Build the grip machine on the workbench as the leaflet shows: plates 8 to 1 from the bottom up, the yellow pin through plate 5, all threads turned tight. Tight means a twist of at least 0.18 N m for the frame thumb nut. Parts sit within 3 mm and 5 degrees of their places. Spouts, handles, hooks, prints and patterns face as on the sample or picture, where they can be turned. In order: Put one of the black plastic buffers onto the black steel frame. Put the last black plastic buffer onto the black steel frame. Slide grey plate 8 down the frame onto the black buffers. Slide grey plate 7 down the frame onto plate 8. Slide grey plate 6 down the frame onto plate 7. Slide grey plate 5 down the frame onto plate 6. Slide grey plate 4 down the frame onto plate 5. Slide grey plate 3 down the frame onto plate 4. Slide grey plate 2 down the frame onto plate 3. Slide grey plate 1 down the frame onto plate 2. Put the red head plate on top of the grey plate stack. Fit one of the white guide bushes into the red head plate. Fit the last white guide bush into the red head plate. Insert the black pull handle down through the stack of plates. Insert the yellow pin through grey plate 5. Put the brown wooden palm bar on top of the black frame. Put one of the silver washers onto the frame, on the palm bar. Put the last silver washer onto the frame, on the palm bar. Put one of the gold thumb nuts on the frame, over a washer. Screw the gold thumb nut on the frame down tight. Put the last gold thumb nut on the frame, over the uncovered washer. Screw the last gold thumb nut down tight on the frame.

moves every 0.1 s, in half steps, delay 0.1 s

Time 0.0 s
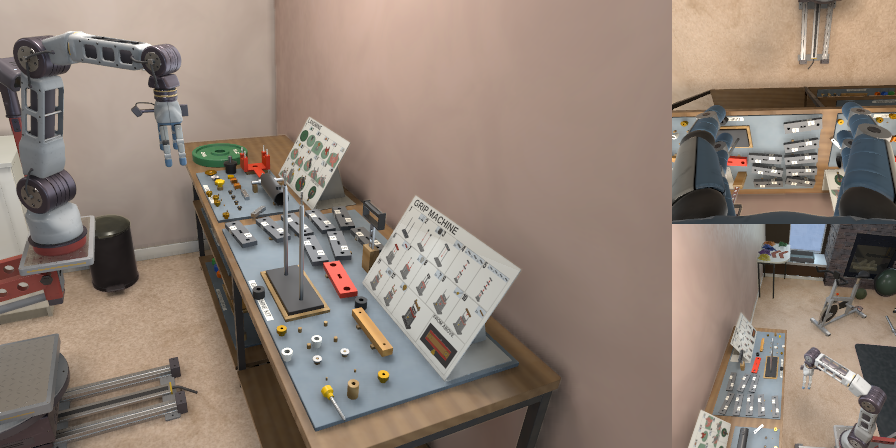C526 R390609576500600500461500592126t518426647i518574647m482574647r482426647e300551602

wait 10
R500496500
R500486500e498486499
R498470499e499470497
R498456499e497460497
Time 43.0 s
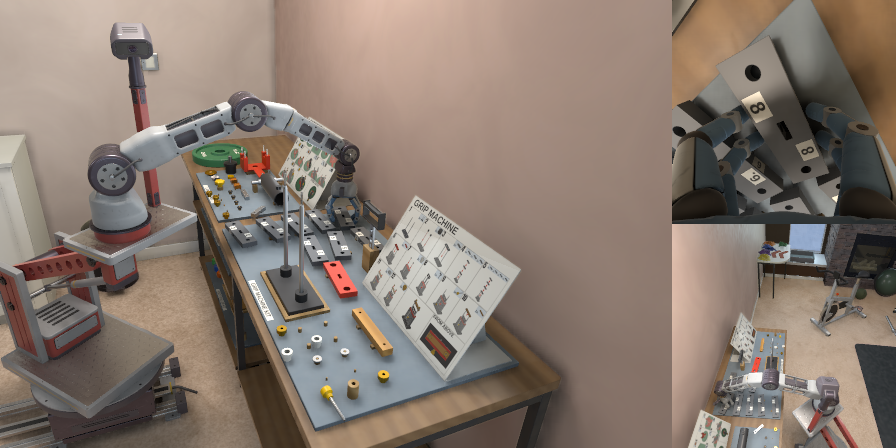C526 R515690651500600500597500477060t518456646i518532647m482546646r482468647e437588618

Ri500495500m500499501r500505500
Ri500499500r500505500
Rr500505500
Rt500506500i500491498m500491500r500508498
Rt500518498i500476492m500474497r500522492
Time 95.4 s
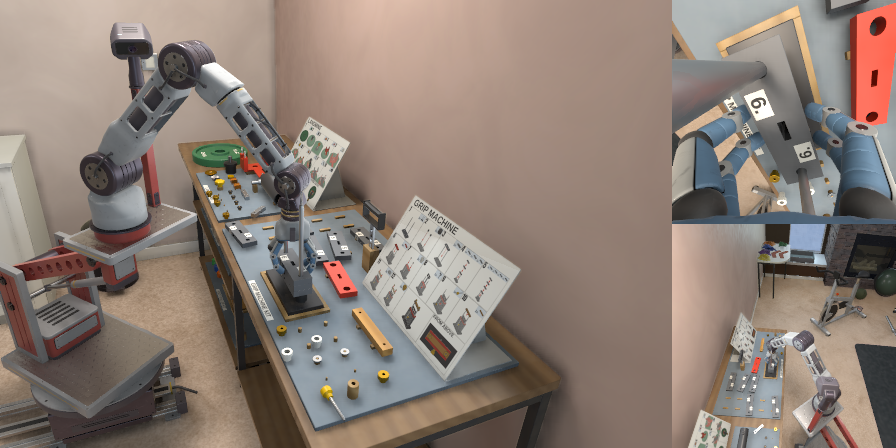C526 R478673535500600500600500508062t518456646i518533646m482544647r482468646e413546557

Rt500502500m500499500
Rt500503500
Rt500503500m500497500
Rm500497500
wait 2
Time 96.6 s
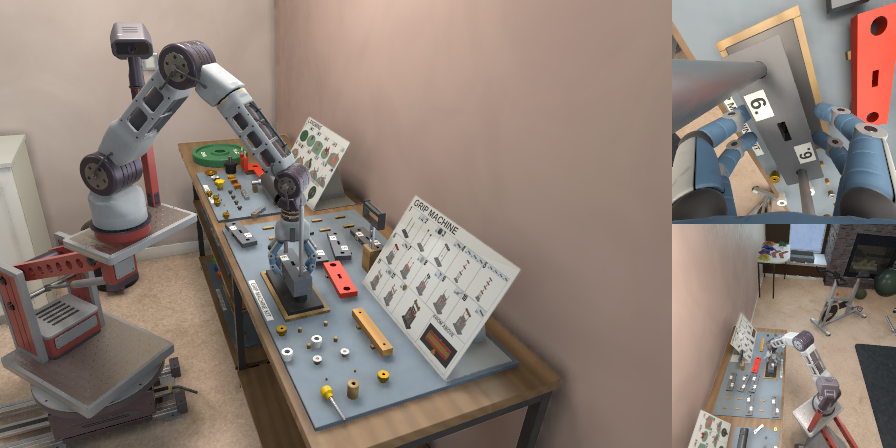C526 R478673535500600500600500508069t518458646i518542646m482542646r482458646e413546556

R506460502
R527444513
R555444525t500499500i500502500m500501500r500498500
R572454542500502500500t500497500i500504500m500503500r500496500
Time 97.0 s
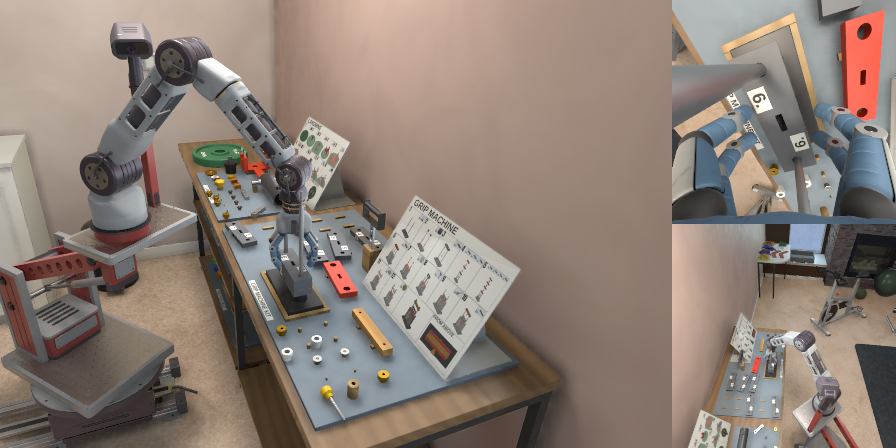C526 R479668535500600500600500507069t518458646i518542646m482542646r482458646e411544558

R576474559500504500500
R564496580500508500500
R545514594500512500500
R534522601500514500500
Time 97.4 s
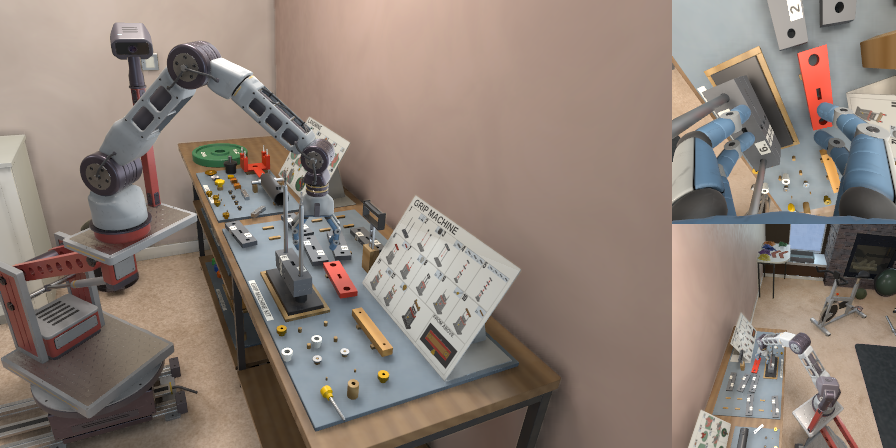C526 R494660547500600500600500504075t518455646i518545646m482545646r482455646e416547564

R532524602500516500500
R532524602501516498500
R532526602501514498500
R532524602500514500500
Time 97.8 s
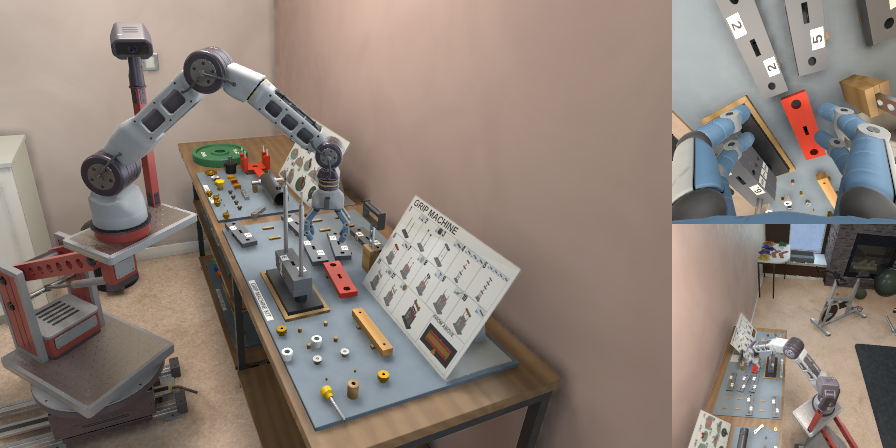C526 R501664569500600500600500493075t518455646i518546646m482545646r482454646e422552574

R530526601500514500500
R529526597501514498500
R528530590501514498500
R519536563
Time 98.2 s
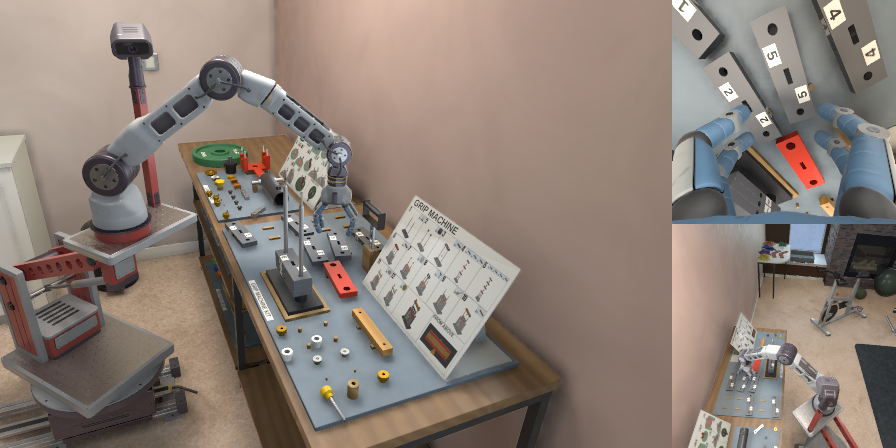C526 R508670590500600499599500483075t518455646i518546646m482545646r482454646e428558585

R509538531502504501500
R503524508
R501510503
hold
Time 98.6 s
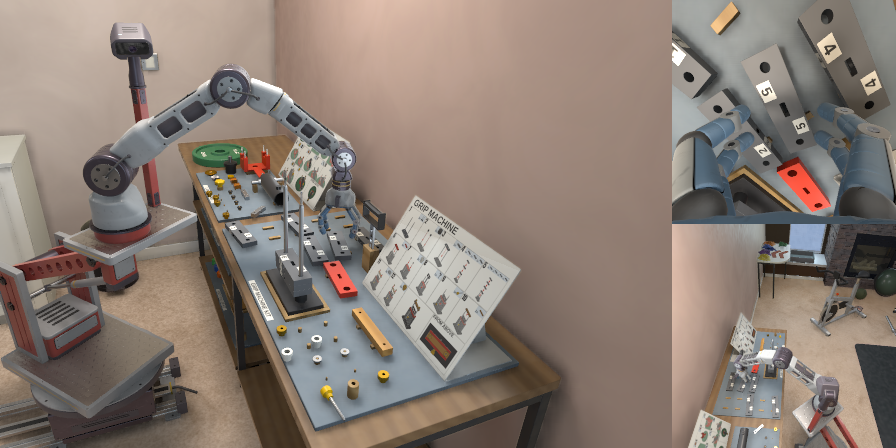C526 R511677599499600500598501479075t518455646i518546646m482545646r482454646e432564590

hold
R500516500
R501534498
R501546498
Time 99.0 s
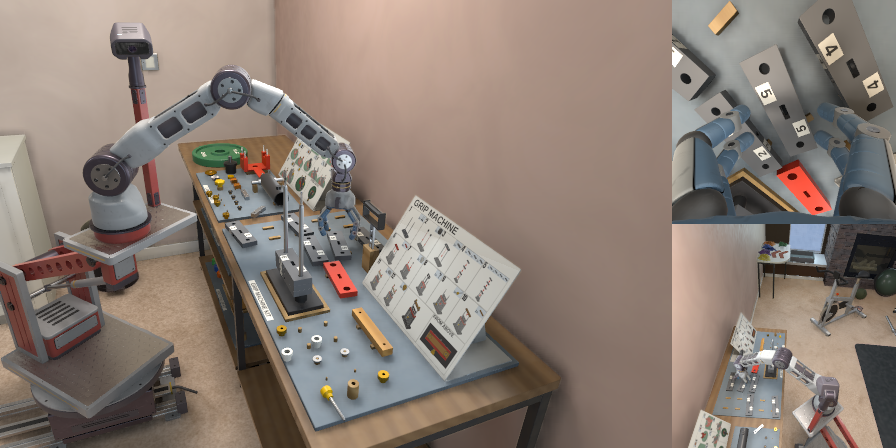C526 R511679599500600500598500479075t518455646i518546646m482545646r482454646e432564590

R500544500
R500536500
R500526500
R500522500
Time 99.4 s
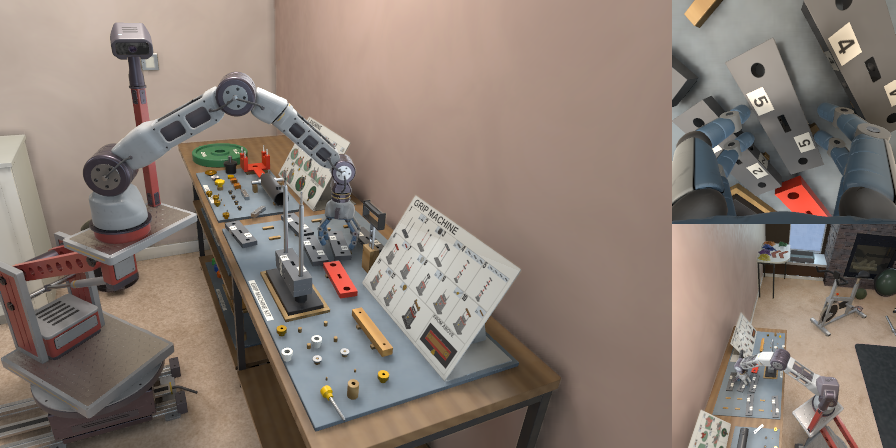C526 R511687599500600500598500479075t518455646i518546646m482545646r482454646e435569590

R500518500
R500512500
R500508500500500500500
Rt500502500i500498500m500498501r500502500
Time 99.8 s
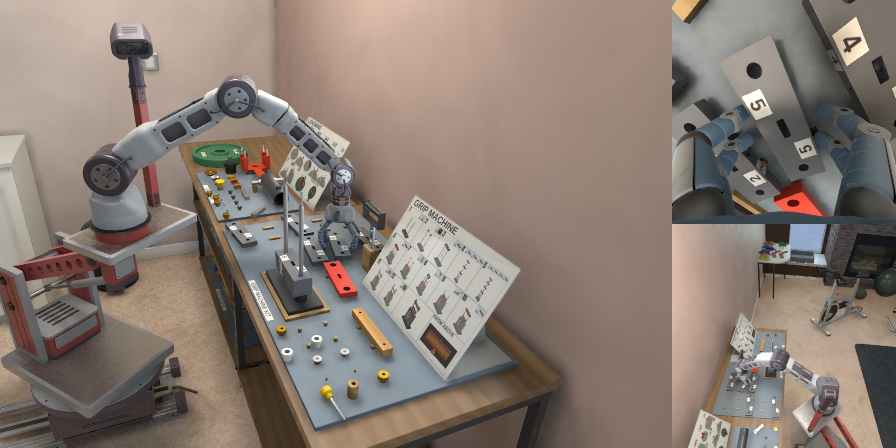C526 R511689599501600500598499479075t518455646i518546646m482544646r482454646e436570590

Rt500505500i500495500m500495501r500505500
Rt500505500m500494501
Rt500501500i500495500r500505500
Rt500499500i500495500r500505500
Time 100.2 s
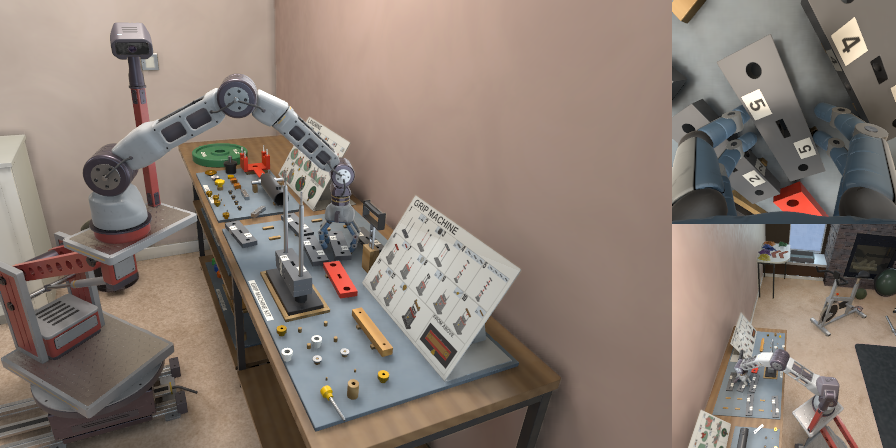C526 R511689598501600499598499479069t518457646i518542646m482543646r482458646e436570590

Ri500495500r500505500
Ri500495500m500499500r500505500
Ri500495500r500505500
Ri500495500r500505500
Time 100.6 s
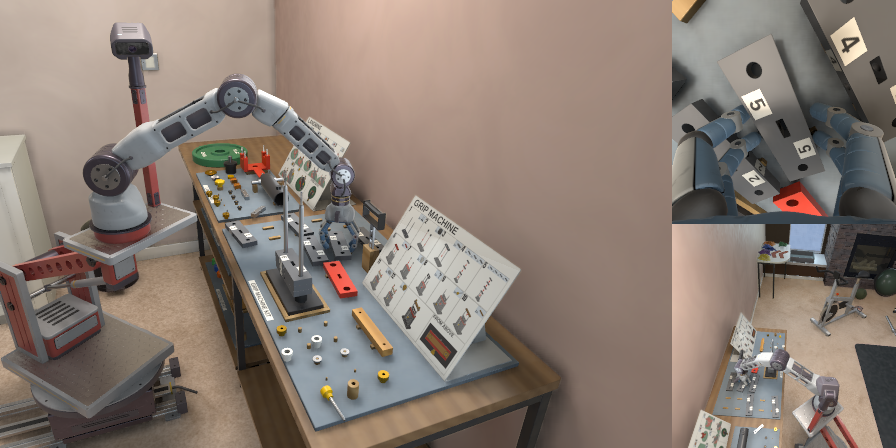C526 R511689598501600499598499479064t518456646i518536646m482543646r482464646e436570590

Ri500495500m500499501r500505500
Ri500495500r500505500
Ri500495500r500505500
Ri500495500r500505500
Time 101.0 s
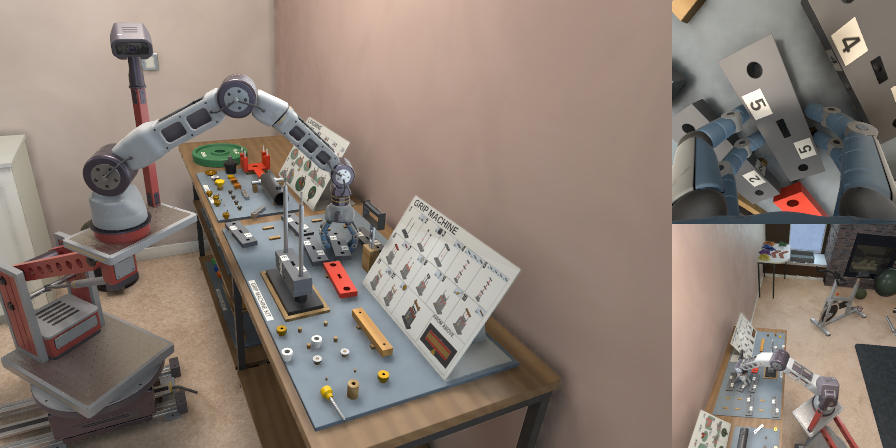C526 R511689599501600499598499479059t518456646i518531646m482543646r482469647e436570590

Ri500495500r500505500
Ri500495500r500505500
Rt500506500i500492498m500491500r500508498
Rt500518498i500478493m500475497r500522493
Rt500528494i500465484m500460490r500535484
Rt500529493i500462482m500456488r500538482
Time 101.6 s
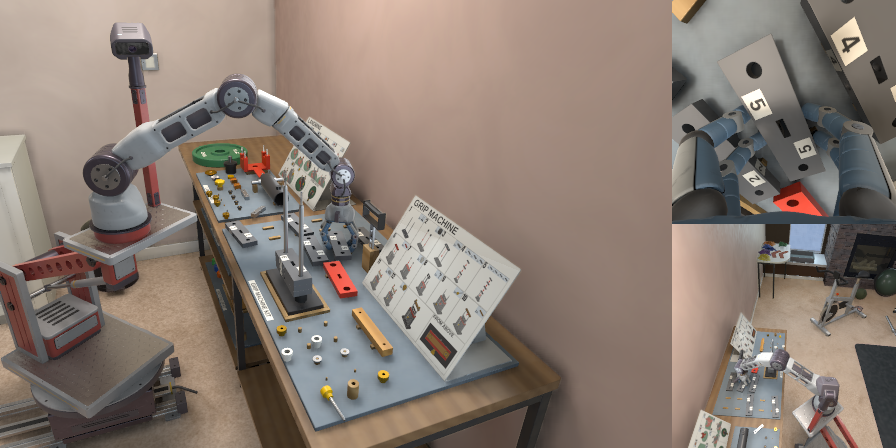C526 R511689598501600499598499479052t518459647i518527646m482543646r482473646e436570590

Ri500461482
Rt500525494i500461481r500536483
Ri500460481
hold
R495502502
R495486502
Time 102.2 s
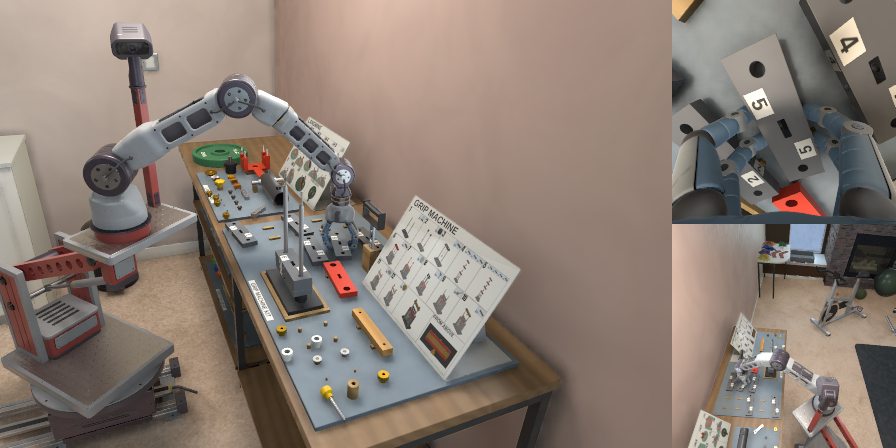C526 R512690598502600499598498479050t518462646i518527646m482541646r482475646e436570590

R494464500
R497436497
R497414490
R490400477500498500500
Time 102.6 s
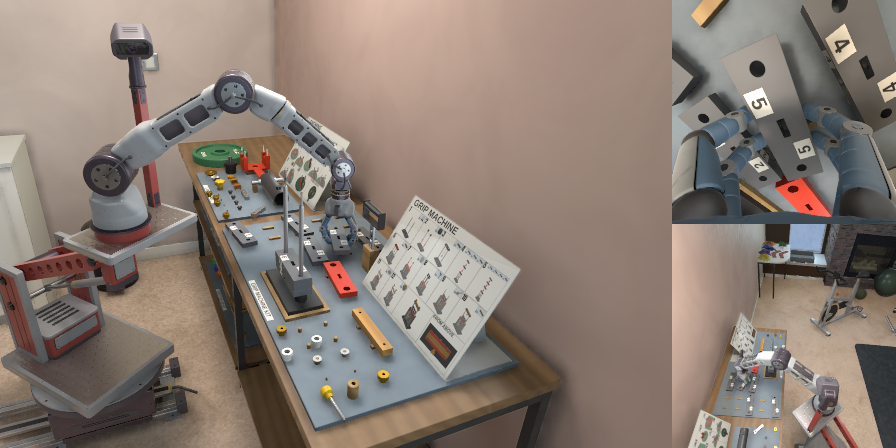C526 R510682598500600500598500479049t518461646i518527646m482540646r482474646e434567590

R479394460500494500500
R473396447500492500500
R470400444500492500500
R471400442500492500500
